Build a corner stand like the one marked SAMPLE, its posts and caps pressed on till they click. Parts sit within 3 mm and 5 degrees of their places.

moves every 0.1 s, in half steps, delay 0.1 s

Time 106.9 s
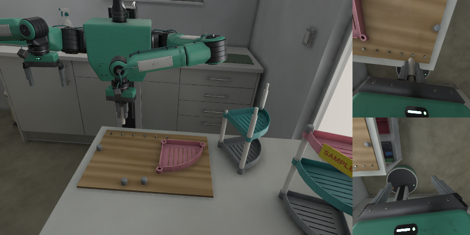C532 R372607466500600501400501490110e285564497 L450633458499600498401499511017e539565483

L594452494500508498500e574488553
L596454492500508500500e572490557
L596456494500508500500e568492560
L596456494500508500500
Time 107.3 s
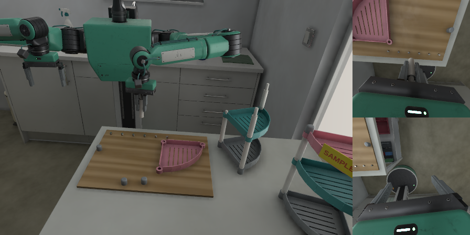C532 R372607466500600501400501490110e285564497 L471623457499600498401500517017e556562496

L594458492500506498500
L596460492500506498500
L596462494502508498500
L596462494500508500500e542502557
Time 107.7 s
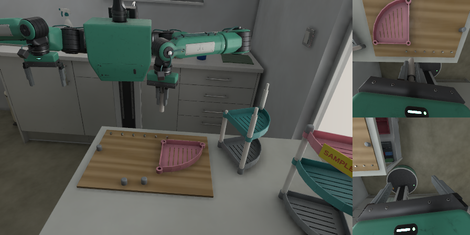C532 R372607466500600501400501490110e285564497 L492615455500600499403500522017e568563510

L596460492500508500500e538500556
L596462492500508498500e531502550
L596464492500508498500e527504546
L598466492500508498500
